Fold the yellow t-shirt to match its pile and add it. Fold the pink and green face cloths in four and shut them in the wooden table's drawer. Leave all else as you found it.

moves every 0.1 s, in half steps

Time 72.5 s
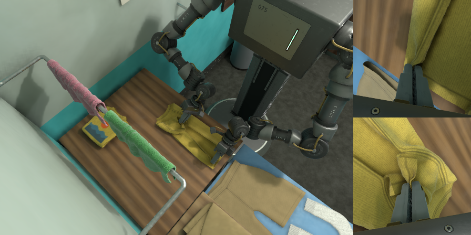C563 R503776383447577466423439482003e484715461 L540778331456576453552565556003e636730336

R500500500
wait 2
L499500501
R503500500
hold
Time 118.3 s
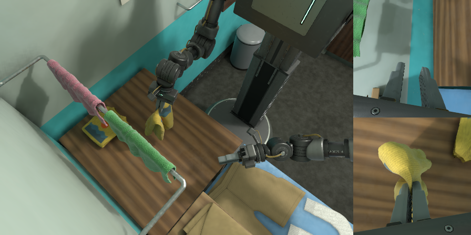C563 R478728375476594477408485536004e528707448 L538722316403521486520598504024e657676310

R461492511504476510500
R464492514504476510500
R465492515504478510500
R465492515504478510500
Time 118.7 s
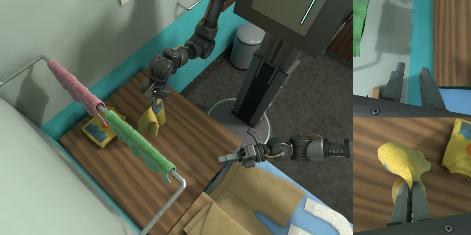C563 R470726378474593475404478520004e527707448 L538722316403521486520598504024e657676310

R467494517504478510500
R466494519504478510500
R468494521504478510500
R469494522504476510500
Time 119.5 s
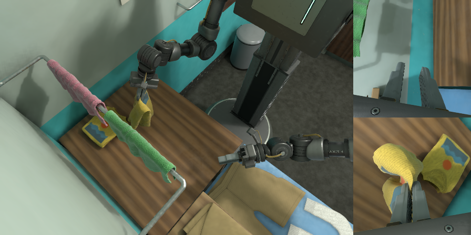C563 R457724387470590470408464486004e529707446 L538722316403521486520598504024e657676310

R467494527502478509500
R469494525502478511500
R469494528504478513500
R467494529502478511500
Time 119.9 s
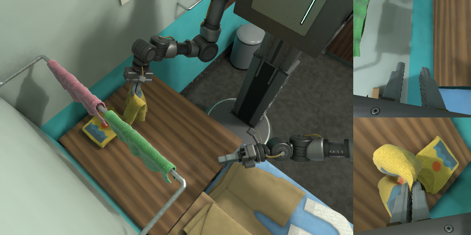C563 R450723393468589466414458470004e530706443 L538722316403521486520598504024e657676310

R467494529504478510500
R467496529504478510500
R466496531504478510500
R467496532504478510500
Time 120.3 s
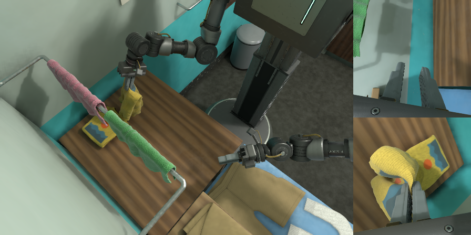C563 R443722399467587463424453456004e529704437 L538722316403521486520598504024e657676310

R469496531504480510500
R472496528502482509500
R475496526502482509500
R476496524502484509500
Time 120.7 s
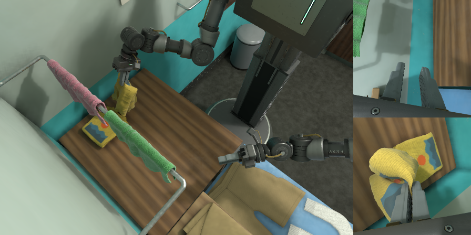C563 R437722405467586460434449445004e526700432 L538722316403521486520598504024e657676310

R479498522503486506500
R482498519501488504500
R485498513501490504500
R489500512501494504500
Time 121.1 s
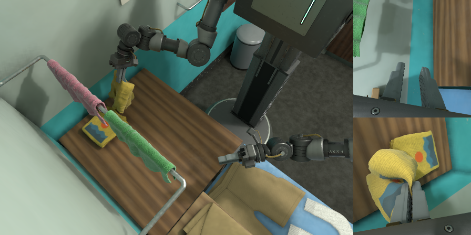C563 R433721409468585458441447439004e523698429 L538722316403521486520598504024e657676310

R492498510501494504500
R495498507
R499500501
hold
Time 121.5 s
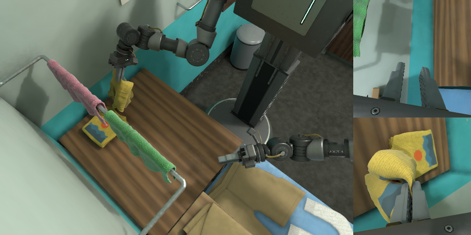C563 R433721410467585458443447438004e521697428 L538722316403521486520598504024e657676310

hold
hold
hold
hold
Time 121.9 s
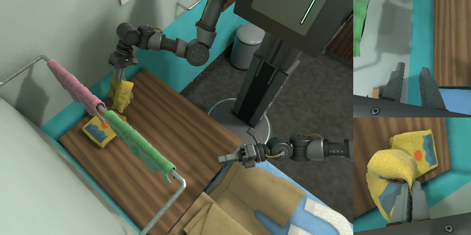C563 R433721410467585458443447438004e522697428 L538722316403521486520598504024e657676310

hold
hold
hold
hold
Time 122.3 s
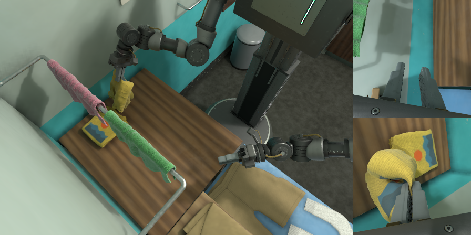C563 R433721410467585458443447438004e522697428 L538722316403521486520598504024e657676310

hold
hold
hold
hold
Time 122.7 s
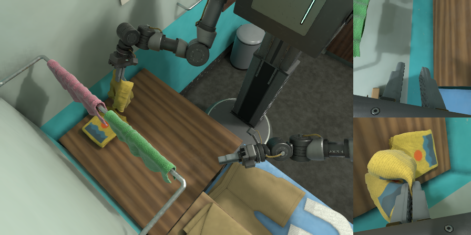C563 R433721410467585458443447438004e522697428 L538722316403521486520598504024e657676310

hold
hold
hold
hold
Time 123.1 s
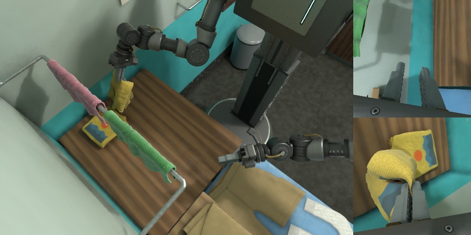C563 R433721410467585458443447438004e522697428 L538722316403521486520598504024e657676310

hold
L500500500500500500540
L500500500500500500540
L500500500500500500540
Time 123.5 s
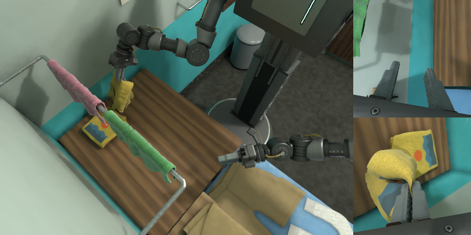C563 R433721410467585458443447438004e522697428 L538722316403521486520598504046e657676310

L501500501500500500540
L501498501500500500540
L500498500500500500540
L500500500500500500528
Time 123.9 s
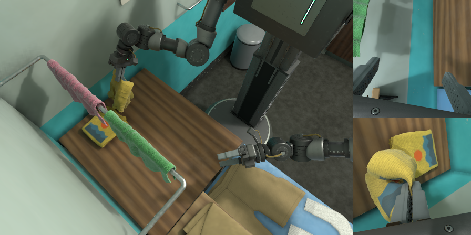C563 R433721410467585458443447438004e522697428 L538722316403521486520598504104e658676310

hold
hold
hold
R499500499503500497500
R497500497504500496500
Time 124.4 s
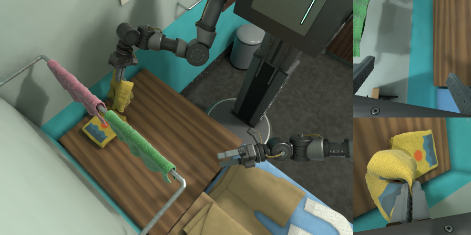C563 R432721409468585458442448438004e521697429 L538722316403521486520598504110e657676310

R493500495506500495500
R492500491508500490500
R489500488509498489500
R489502488512498489500
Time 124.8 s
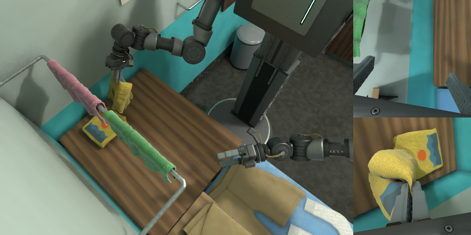C563 R431722408473589463439455435004e516697432 L538722316403521486520598504110e657676310

R489500488512500489500
R489500488512500489500
R488500487512500489500
R489500488512500489500
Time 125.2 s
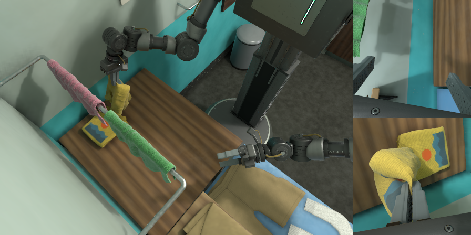C563 R428722405481594472436466431004e508695435 L538722316403521486520598504110e657676310

R489500488512500489500
R489500488513500488500
R489500488513500488500
R491500490512500489500
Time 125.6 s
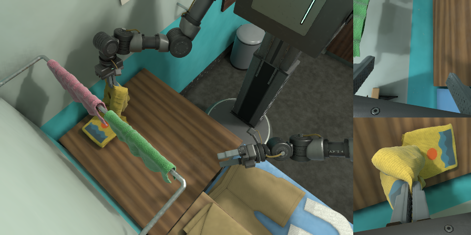C563 R426722403489598481434479428004e500690437 L538722316403521486520598504110e657676310

R491498490510500491500
R492498491510500491500
R495500494506500492500
R496498496504500496500
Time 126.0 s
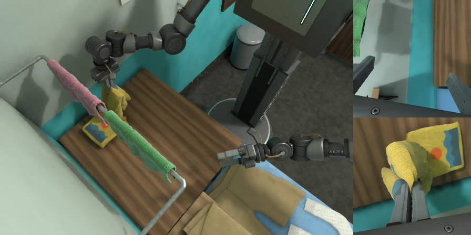C563 R424722401496599488432488427004e494686437 L538722316403521486520598504110e657676310

R499498499503500497500
hold
R500500500
hold
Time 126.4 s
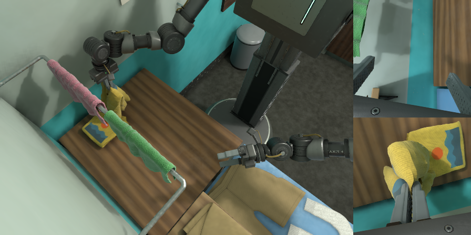C563 R424722400497599489432490427004e493685436 L538722316403521486520598504110e657676310

hold
hold
hold
hold
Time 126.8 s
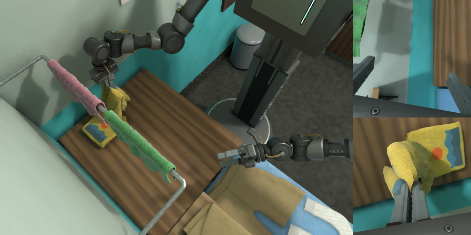C563 R424722400497599489432490427004e493685436 L538722316403521486520598504110e657676310

hold
hold
hold
hold
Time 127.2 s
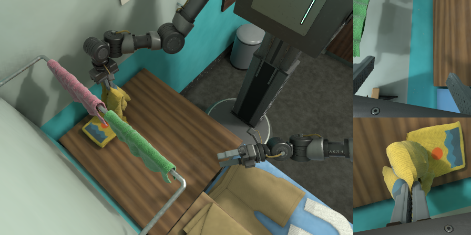C563 R424722400497599489432490427004e493685436 L538722316403521486520598504110e657676310

hold
hold
hold
hold
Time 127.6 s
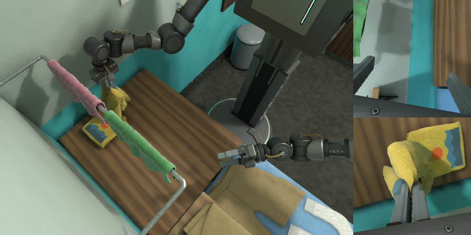C563 R424722400497599489432490427004e493685436 L538722316403521486520598504110e657676310

hold
hold
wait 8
R507498502
R514500504500500503500
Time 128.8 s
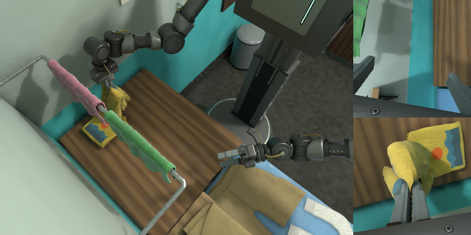C563 R424722401497599489432490427004e493685436 L538722316403521486520598504110e657676310

R520500504498500504500
R525502504497500505500
R531502507497500508500
R536504510497500508500
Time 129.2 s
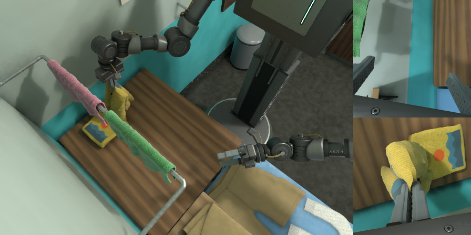C563 R429723401492599487433485427004e500690436 L538722316403521486520598504110e657676310

R540504512497502508500
R545504514497502511500
R552506515495500512500
R554508518495500512500
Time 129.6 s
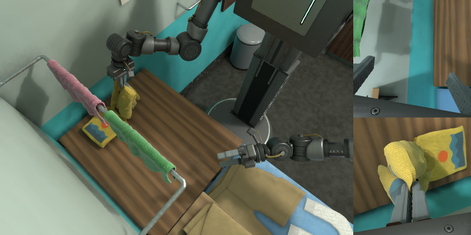C563 R439724404484597484434477429004e513698437 L538722316403521486520598504110e657676310

R557510521495502512500
R557512524495502515500
R557512527495502515500
R555512531494502514500
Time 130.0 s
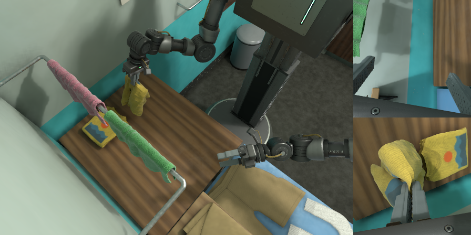C563 R451726409473594481436468430004e530706442 L538722316403521486520598504110e657676310

R554514533495502512500
R553516535497502511500
R552518537497502508500
R552520537498502507500e567514550
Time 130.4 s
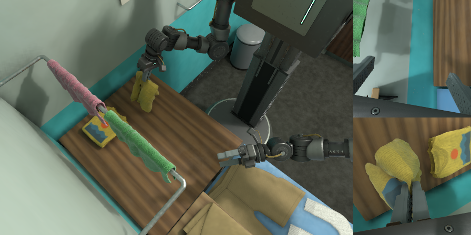C563 R462729416465591478438460433004e546710450 L538722316403521486520598504110e657676310

R549524537500502506500e562514568
R548524538498500507500e558512574
R548526538498502507500e557506572
R546526539498502507500e546502587
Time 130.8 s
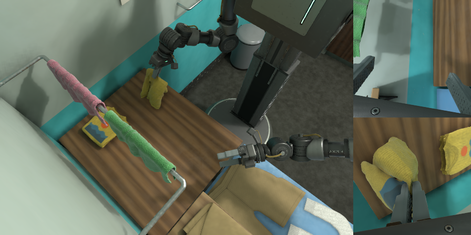C563 R473734424461589478439457434004e558713465 L538722316403521486520598504110e657676310

R543526542498502507500e526498619
R542528543498502507500e490490657
R543528545501500501500e474480653
R540528545e465472631
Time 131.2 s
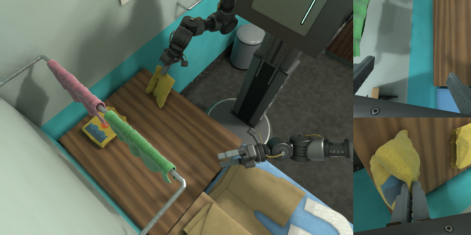C563 R482739434456587479440454434004e558710495 L538722316403521486520598504110e657676310

R527520527e473480578
R511510509501500499500e487494528
hold
L500500497
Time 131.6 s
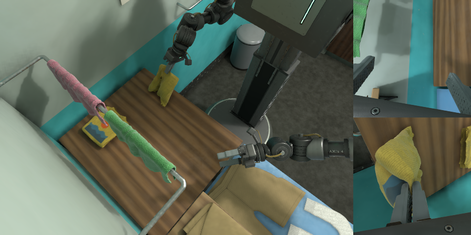C563 R486742437457588479439455434004e555708505 L538722316403521486520598504110e658676310

hold
hold
hold
hold
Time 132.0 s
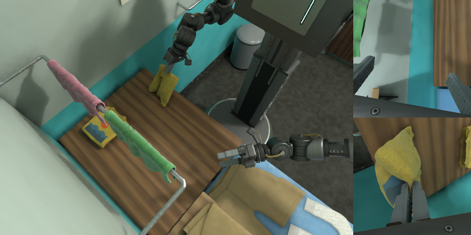C563 R486742437457588479439455434004e555708505 L538722316403521486520598504110e657676310

hold
hold
hold
hold
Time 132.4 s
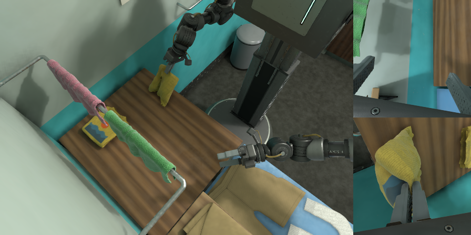C563 R486742437457588480439455434004e555708505 L538722316403521486520598504110e657676310

hold
R517510522503500497500e494486535
R532518541504500496500e467466580
R533520543504500496500e440454597
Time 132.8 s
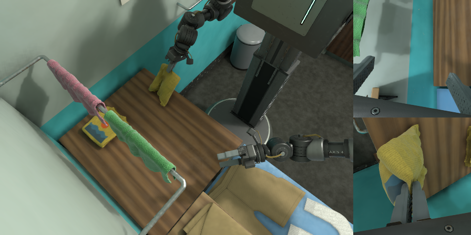C563 R489744441458589481439457433004e552705513 L538722315403521486520598504110e657676310

R525520534503498495500e415450590
R523520525e375426585
R524524530505500493500e341410581
R530536543507500493500e368410554
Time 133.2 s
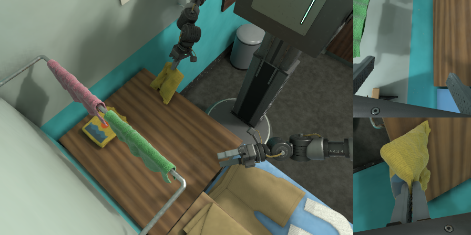C563 R494748447461591484438461432004e526690531 L538722316403521486520598504110e657676310

R525536537506498492500e443454527
R517528519503498492500e523510498
R509520516503500492500e565542479
R509518519505500490500e549538477
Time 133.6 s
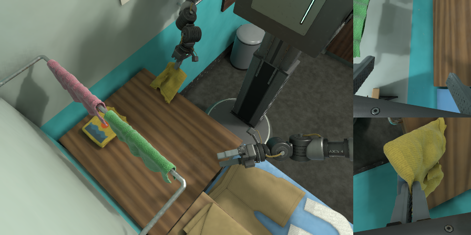C563 R497754453467593486436467431004e525688533 L538722316403521486520598504110e657676310

R506520519505500490500e515522478
R502526514504498486500e485508481
R502536520505498482500e467500484
R503540524505498479500
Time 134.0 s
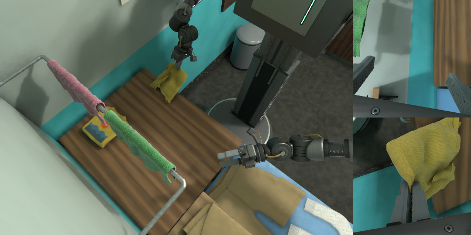C563 R498759457476597489434476429004e524690530 L538722316403521486520598504110e657676310

R503540521505498479500
R500536518505498482500
R498534515504498483500
R495530512504498486500
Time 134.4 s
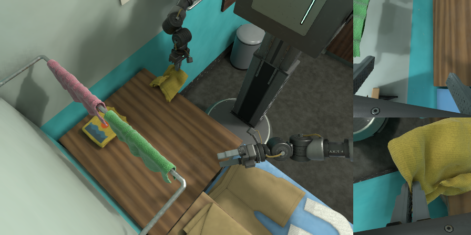C563 R499767461490599492432487428004e520690528 L538722316403521486520598504110e657676310

R495524510503498489500
R497520508502498490500
R498516507502498493500
R498512504500500494500
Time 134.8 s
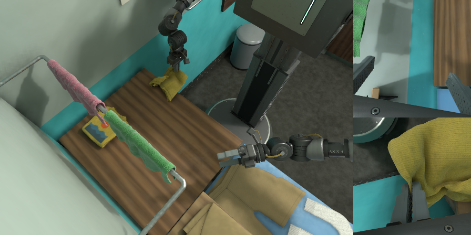C563 R498772463498600493433493426004e517690526 L538722316403521486520598504110e657676310

R499504501500500497500
hold
R500500500
hold
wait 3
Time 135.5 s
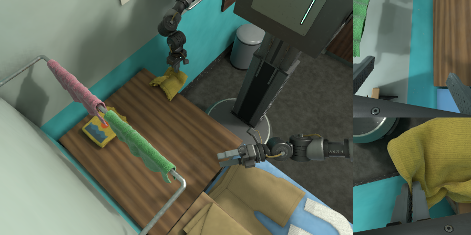C563 R498772463499600493433494426004e517690526 L538722316403521486520598504110e657676310

hold
hold
Re520514490
Re543530482
Re559540473
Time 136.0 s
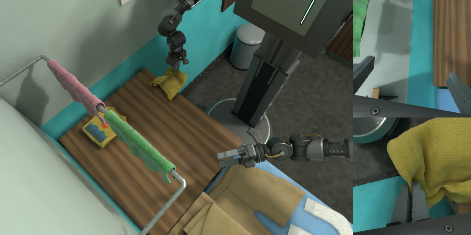C563 R498772463499600493432494427004e521693525 L538722316403521486520598504110e657676310

Re557538470
R500500500e550532469
Re531520478
hold
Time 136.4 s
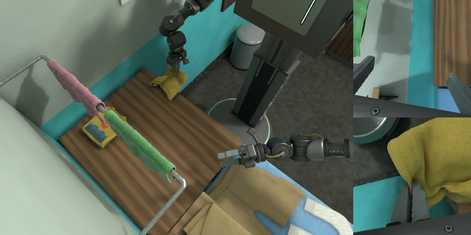C563 R498772463499600493432494426004e531699519 L538722316403521486520598504110e657676310

hold
hold
hold
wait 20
R501500501
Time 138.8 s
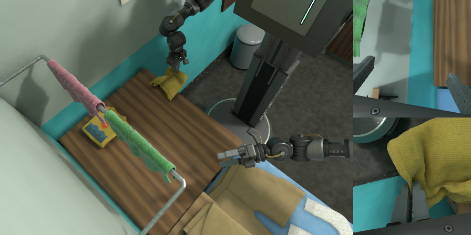C563 R498772463499600493432494426004e531700519 L538722316403521486520598504110e657676310

R510502505501500499500
R519504510e501492513
R530506513503500497500e499484525
R536506516e498480531
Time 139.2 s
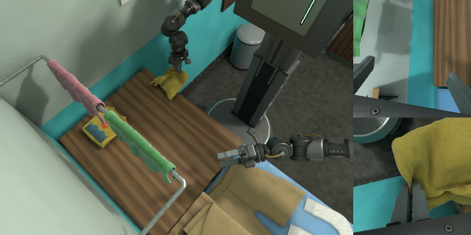C563 R501773464500600495432496426004e531698522 L538722316403521486520598504110e657676310

R541508519503500497500e500478533
R541508519503500497500e497478532
R541508519503500497500e497480530
R540508518503500497500e507486523
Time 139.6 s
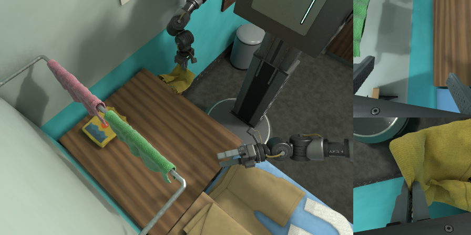C563 R510775468501600497432498426004e531693529 L538722316403521486520598504110e657676310

R533506516
R523504511501500499500
R512502505
hold
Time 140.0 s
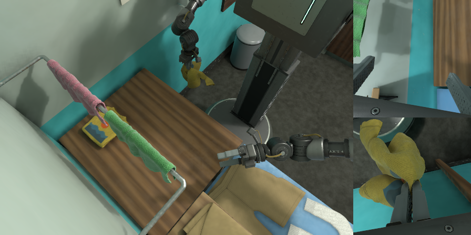C563 R515776471502600498432500426004e534692531 L538722316403521486520598504110e657676310

hold
R500500500
hold
hold
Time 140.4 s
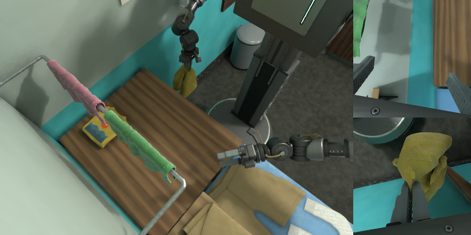C563 R515776471502600498432500426004e534692531 L538722316403521486520598504110e657676310

hold
hold
hold
hold
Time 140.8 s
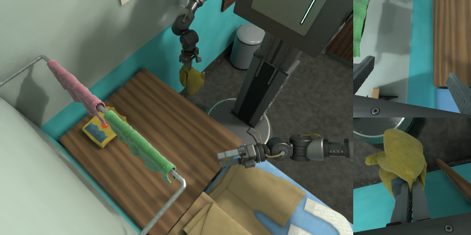C563 R515776471502600498432500426004e534692531 L538722316403521486520598504110e657676310

hold
hold
hold
hold
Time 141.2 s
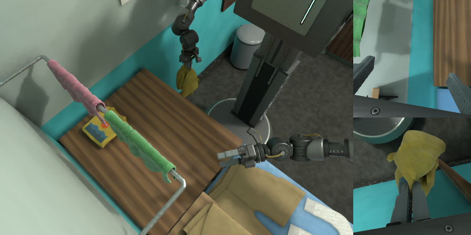C563 R515776471502600498432500426004e534692531 L538722316403521486520598504110e657676310

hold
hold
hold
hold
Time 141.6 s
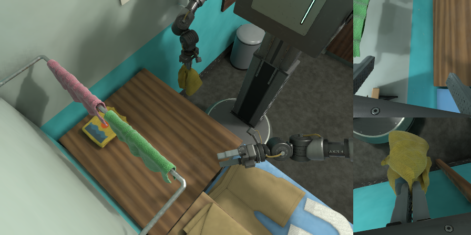C563 R515776471502600498432500426004e534692531 L538722316403521486520598504110e657676310

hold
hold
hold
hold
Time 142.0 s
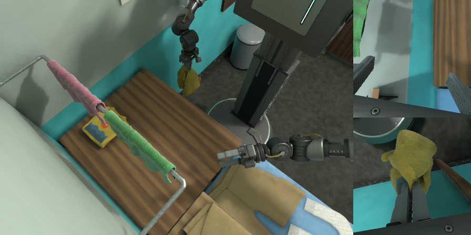C563 R515776471502600498432500426004e534692531 L538722316403521486520598504110e657676310

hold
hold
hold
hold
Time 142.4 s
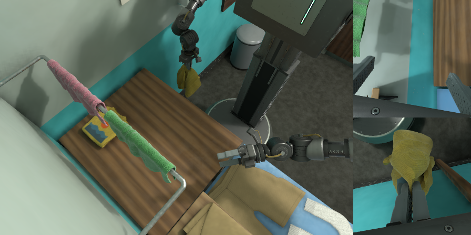C563 R515776471502600498432500426004e534692531 L538722316403521486520598504110e657676310

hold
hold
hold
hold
